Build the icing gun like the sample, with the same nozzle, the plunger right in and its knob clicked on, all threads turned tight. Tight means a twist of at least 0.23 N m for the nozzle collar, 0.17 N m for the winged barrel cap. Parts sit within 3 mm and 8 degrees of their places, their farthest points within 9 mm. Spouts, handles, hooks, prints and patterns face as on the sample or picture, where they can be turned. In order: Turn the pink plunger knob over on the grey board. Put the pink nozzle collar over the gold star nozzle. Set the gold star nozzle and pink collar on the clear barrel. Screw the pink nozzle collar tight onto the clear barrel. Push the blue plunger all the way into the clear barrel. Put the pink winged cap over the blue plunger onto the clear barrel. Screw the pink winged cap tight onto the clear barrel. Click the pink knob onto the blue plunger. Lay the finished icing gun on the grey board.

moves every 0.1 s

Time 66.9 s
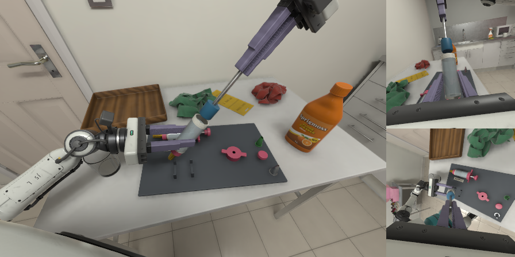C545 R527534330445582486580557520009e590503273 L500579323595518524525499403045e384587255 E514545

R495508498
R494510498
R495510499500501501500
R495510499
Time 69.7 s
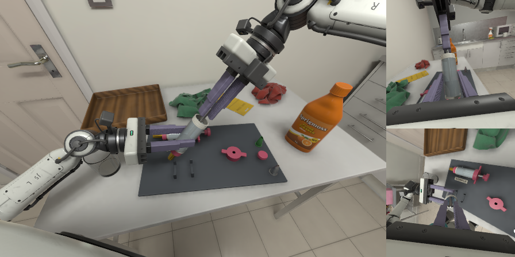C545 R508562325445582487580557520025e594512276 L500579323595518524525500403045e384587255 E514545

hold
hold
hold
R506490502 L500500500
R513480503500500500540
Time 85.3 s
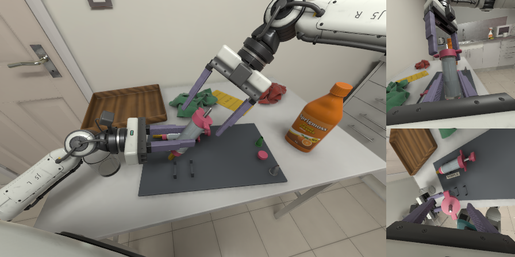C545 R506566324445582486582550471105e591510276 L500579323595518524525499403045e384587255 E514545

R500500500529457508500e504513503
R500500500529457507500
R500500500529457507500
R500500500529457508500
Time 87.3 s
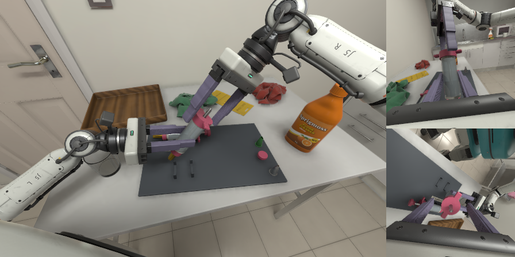C545 R506567324445582486433446448105e591536281 L500579323595518524525499403045e384587255 E514545

R500500500506492502500
hold
R500500500500500500460
R500500499500500500460
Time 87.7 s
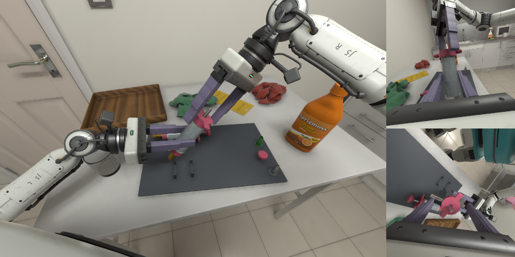C545 R505566324444582486436447445105e591536281 L500579323595518524525499403045e385588255 E514545

R500500499500500500460
R500500500
R500500500500500500460
R500500500500500500460
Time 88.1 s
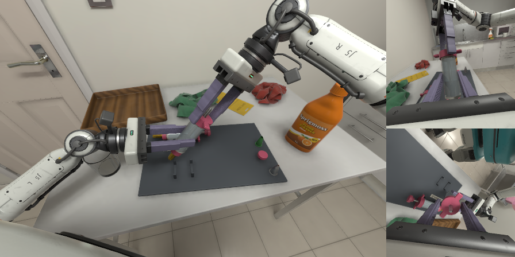C545 R505566324444582486436447445063e591536281 L500579323595518524525499403045e385588255 E514545

R500500500500500500460
R500500500500500499460
R500500500500500500490
R500500500500500500490
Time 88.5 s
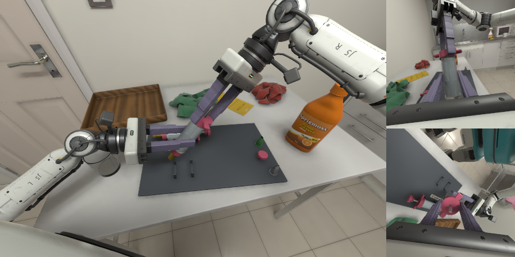C545 R505566324444582486436447445055e591536281 L500579323595518524525499403045e385588255 E514545

R500500500500500500490
hold
R500500500
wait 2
R500500500492511498500
R500500500484524496500
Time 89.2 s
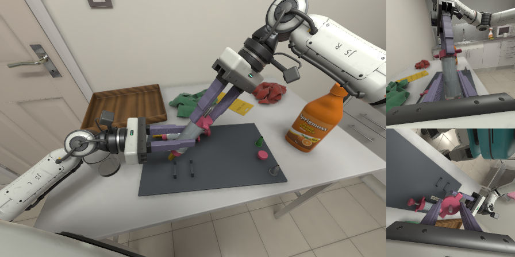C545 R505566324444582485429444458055e591536281 L500579323595518524525499403045e385588255 E514545

R500500500478534494500
R500500500473540493500
R500500500471542493500
R500500500471543492500e501488499
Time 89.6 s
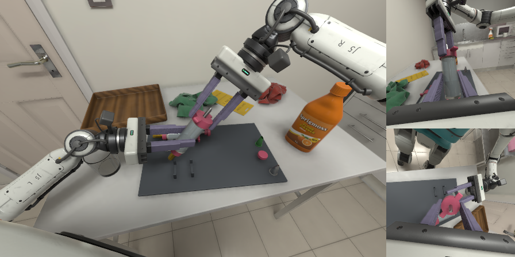C545 R505566324445582486418450529055e592533281 L500579323595518524525499403045e385588255 E514545

R500500500470544492500
R500500500470544493500
R500500500471543493500
R500500500471543493500
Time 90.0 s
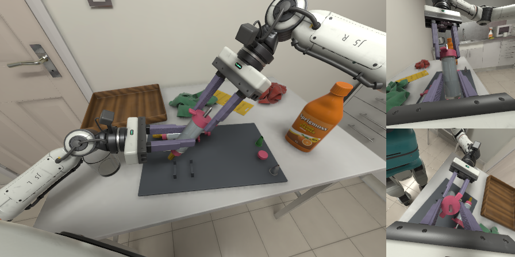C545 R505566324445582486456486589055e593528280 L500579323595518524525499403045e385588255 E514545

R500500500471543492500e502487497
R500500500471543492500
R500500500471544493500
R500500500471544493500
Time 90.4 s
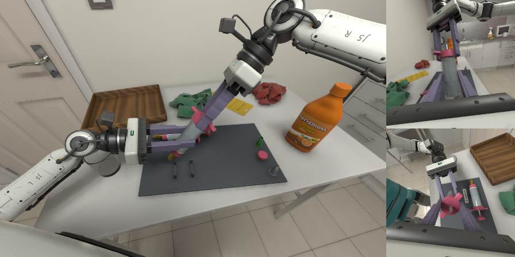C545 R505567324445582485521531593055e593523279 L500579323595518524525500403045e385588255 E514545

R500500500471544493500e500485497
R500500500471543492500
R500499500471543492500
R500500500471544492500
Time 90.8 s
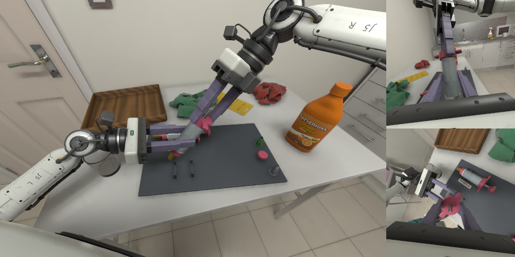C545 R505567324445582485573556539055e592517278 L500579323595518524525500403045e385588255 E514545

R500500500471544493500
R500500500471543493500
R500500501471543492500
R500500501473541492500e495483496
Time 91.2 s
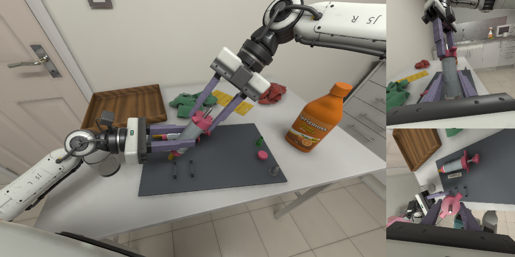C545 R505567324444582485579547461055e591512277 L500579323595518524525500403045e385588255 E514545

R500500500480531494500
R500500500487521496500
R500500500490516497500
R500500501491514497500
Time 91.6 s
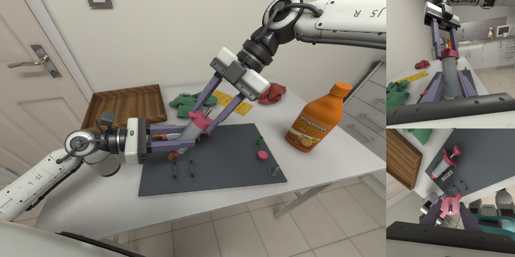C545 R505567324445582485564531429055e590507276 L500579323595518524525500403045e385588255 E514545

R500500500491514497500
R500500500491515497500
R500500500491515497500
R500500501491514498500
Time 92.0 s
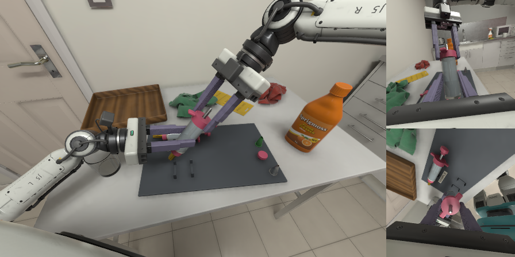C545 R505567324445582485547516413055e589505275 L500579323595518524525500403045e385588255 E514545

R500500501491514498500
R500500500491514497500
R500500500491514497500
R500500500489517497500
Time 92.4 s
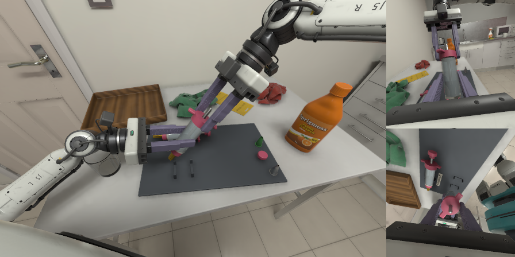C545 R505567324444582485527501404055e588503275 L500579323595518524525499403045e385588255 E514545

R500500500482527495500
R500500500475537493500
R500500500472542492500e488482495
R500500500471543492500
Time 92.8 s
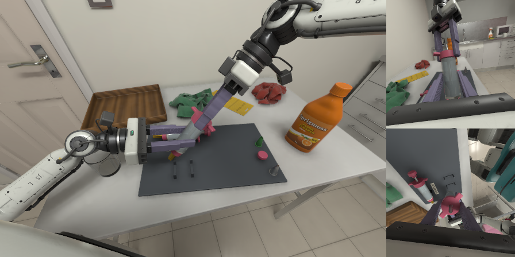C545 R505567324444582485471464411055e585498273 L500579323595518524525499403045e385588255 E514545

R500500500471543492500
R500500500473540493500
R500500500483525495500
hold
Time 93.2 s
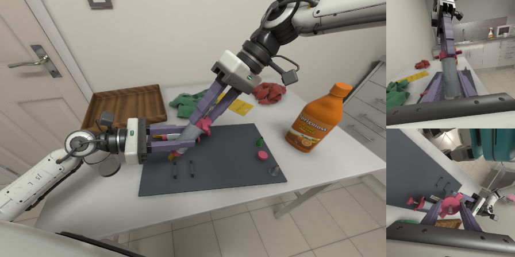C545 R505567324445582486433446449055e580493272 L500579323595518524525499403045e385588255 E514545

hold
R500500500500500500500
R500500500500500500540
R500500500500500500540
R500500500500500500540
R500500500500500500540
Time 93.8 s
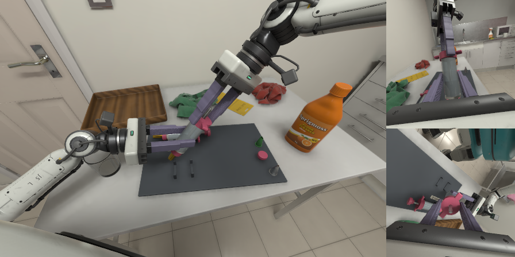C545 R505567324445582486433446450065e580493272 L500579323595518524525499403045e385588255 E514545

R500500500500500500539
hold
hold
hold
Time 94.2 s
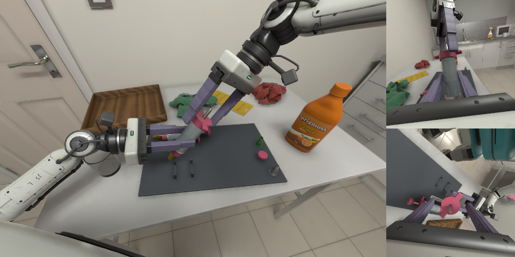C545 R505567324445582486433446450104e580493272 L500579323595518524525499403045e385588255 E514545

R500500500501498500500
R500500500508489502500
R500500500515478504500
R500500499521468506500
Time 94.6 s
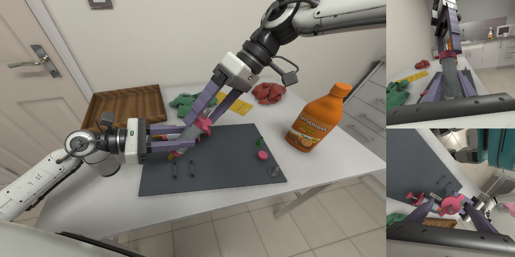C545 R505567324445582486445451433104e582494272 L500579323595518524525500403045e385588255 E514545

R500500500526462507500
R500500500527460507500
R500500500527460507500
R500500500528460507500
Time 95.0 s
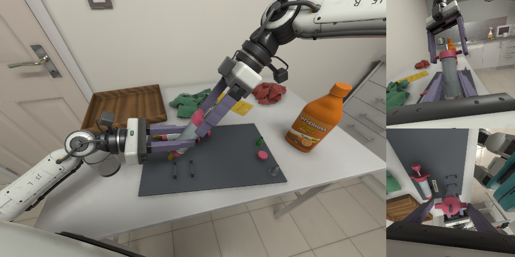C545 R505567324445582485501483401104e586501274 L500579323595518524525499403045e385588255 E514545

R500500500528459507500
R500500500528459507500e506512503
R500500500527460507500
R500500500527460507500
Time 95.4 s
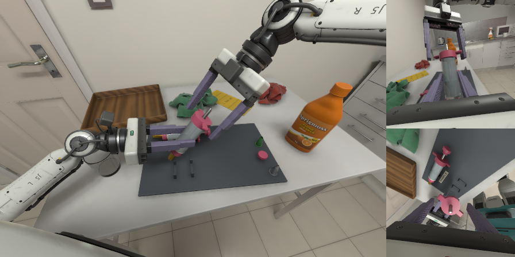C545 R505567324445582486558526423104e589506275 L500579323595518524525499403045e385588255 E514545

R500500500527459507500
R500500500528459507500
R500500500528460508500
R500500499527460507500
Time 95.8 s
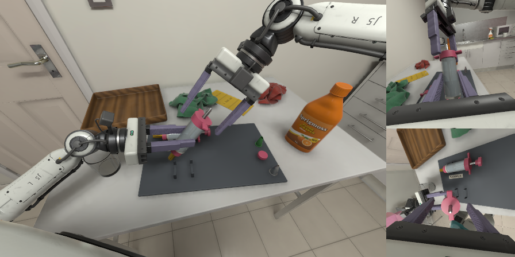C545 R505567324445582486583554487104e592513277 L500579323595518524525499403045e385588255 E514545

R500500500527459507500
R500500500527459507500e501509502
R500500500527459507500
R500499500528459507500
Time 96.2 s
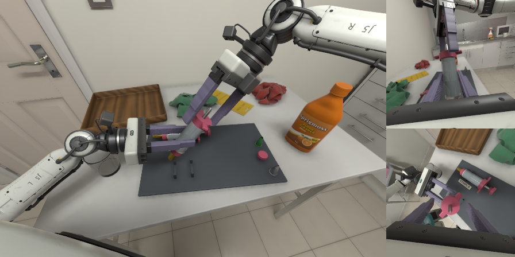C545 R505567324445582485562552559104e592518278 L500579323595518524525499403045e385588255 E514545

R500500500528460508500
R500500499527460507500
R500500500527459507500
R499501500527459507500
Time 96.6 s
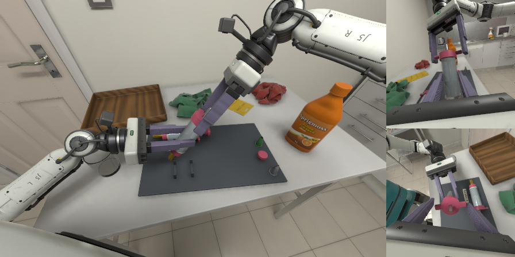C545 R505567324445582486506521598104e593524279 L500579323595518524525499403045e385588255 E514545

R500501500527459507500
R500500500528459507500
R500500500528459507500
R500500499527459507500e499507501
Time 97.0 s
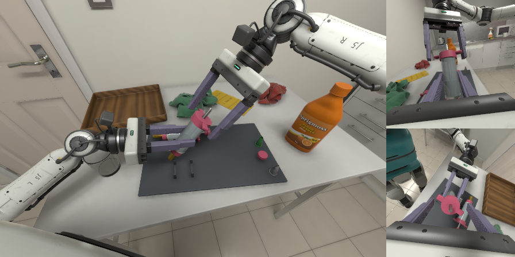C545 R505567324445582486447478582104e592529280 L500579323595518524525499403045e385588255 E514545

R499500500525462507500
R500500500516477504500
hold
hold
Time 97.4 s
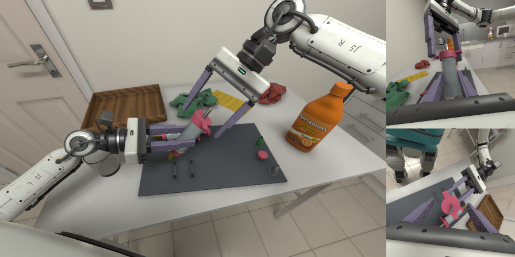C545 R505567324445582486424458550104e592531281 L500579323595518524525499403045e385588255 E514545

R500500500500500500460
R500500500500500500460
R500500500500500500460
hold
R500500500500500500460
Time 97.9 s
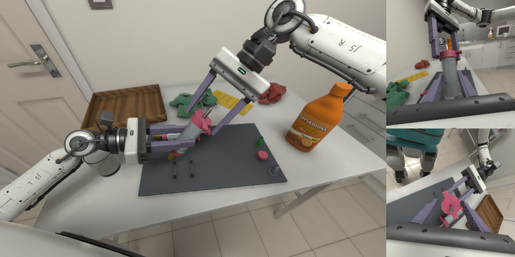C545 R505567324445582486424458550070e592531281 L500579323595518524525499403045e385588255 E514545

R500500500500500500460
R500500500500500500460
R500500500500500500460
R499500500500500500460
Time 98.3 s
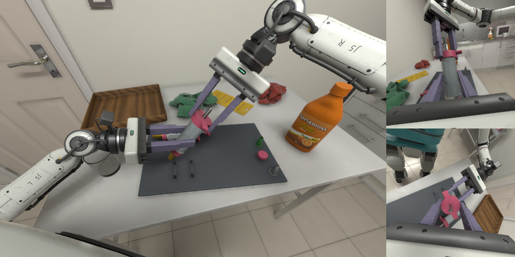C545 R505567324445582486424458550055e592531281 L500579323595518524525499403045e385588255 E514545

R500500500500500500490
R500500500500500500490
R500500500500500500490
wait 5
R500500500492511498500
R500500500484523496500
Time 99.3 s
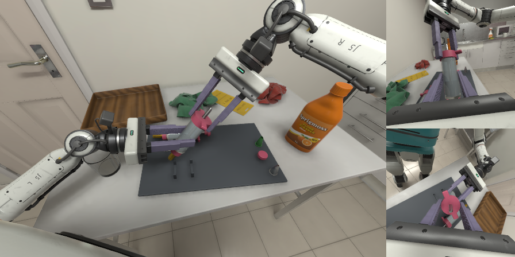C545 R505567324445582485430464562055e592531281 L500579323595518524525499403045e385588255 E514545

R500500500478532495500
R500500499475538494500
R500500499473540493500
R499500500472541493500e500486498
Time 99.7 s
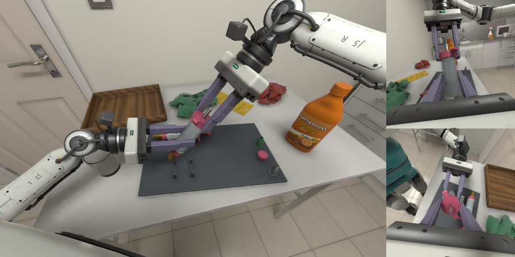C545 R505567324445582485476501597055e593527280 L500579323595518524525499403045e385588255 E514545

R499500500472541493500
R499499500473541493500
R500500500473541493500
R500500500473541493500
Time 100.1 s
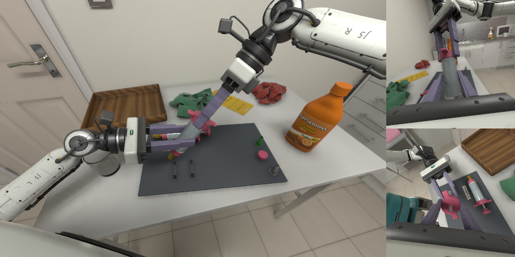C545 R505567324445582485538540583055e593521279 L500579323595518524525499403045e385588255 E514545

R500500501473541493500
R499500501473541493500
R500500501473541493500
R500500500502498500500 L500500501501499500500
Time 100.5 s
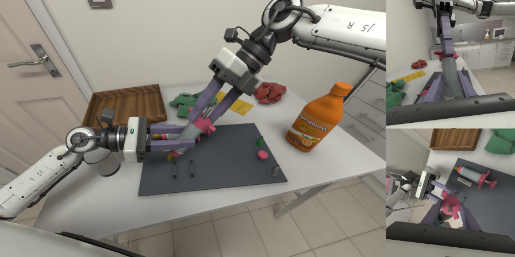C545 R504567324445582485573556538055e592517278 L500579322596518520521497402045e385588256 E514545

R502501501512482503500
hold
hold
L499499500
hold
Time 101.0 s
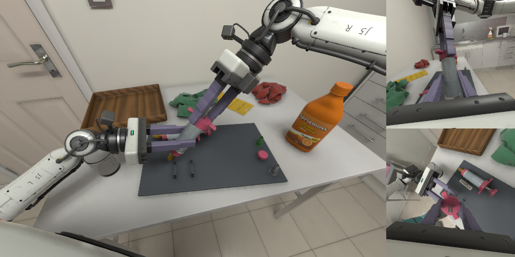C545 R504567324445582485565554553055e592519279 L500579322595518524525499403044e385588255 E514545

R501501500499502499500
R501501500496506498500
R501500500494510498500
R501500500492512497500
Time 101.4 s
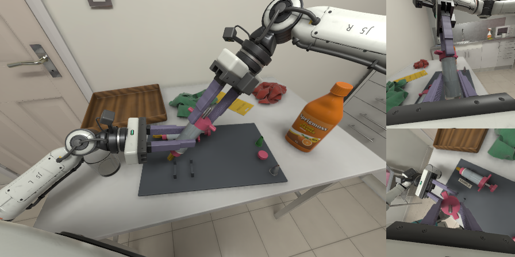C545 R504567324445582485571556543055e592518278 L500579322596518523524498403044e385588255 E514545

R501500500492511497500
R501501501494510498500
R501501501495508498500
hold
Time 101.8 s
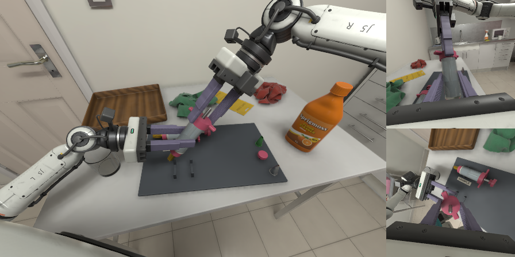C545 R504567323445582484575557534055e592517278 L500579322596518519520495402044e385588257 E514545

hold
L499500502504496501510
L499500502504496501508
hold
hold
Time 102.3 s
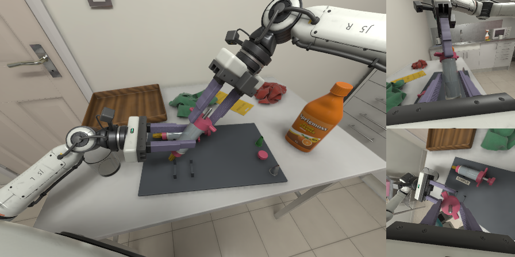C545 R505568324445582484577557530055e592517278 L500579322596518521522497402054e385588257 E514545

R499499500499503500500
R499499500496507499500
R500499500490515498500
R500499500485522497500e498490498
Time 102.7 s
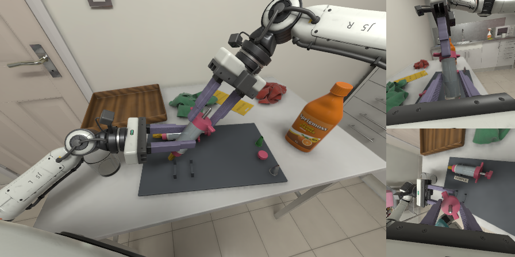C545 R505567324445582485582557510055e592516278 L500579322596518523524498403052e385588255 E514545

R500499500482527495500
R500499500482526495500
R500499499485522496500
R500499500491514498500
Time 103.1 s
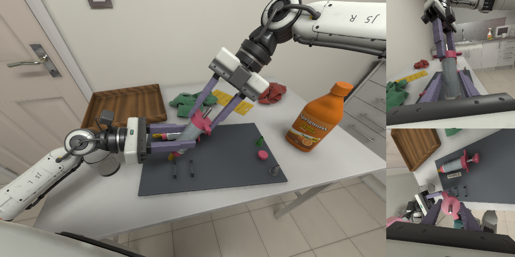C545 R505567324445582485581548467055e591511277 L500579322596518523524499403052e385588255 E514545

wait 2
L500500500500500500460
L500500500500500500460
L500500500500500500460
hold
